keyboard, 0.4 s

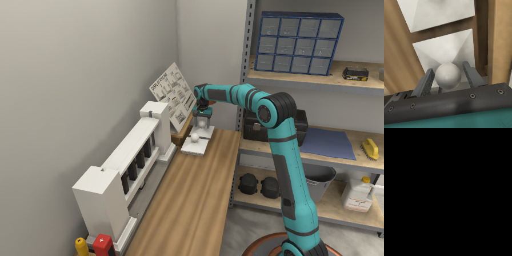R 51 833 1312, 0 100 0, -97 0 26, 64. Base. Camera 1637, -1 54 84, 100 1 0

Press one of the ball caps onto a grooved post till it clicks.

-
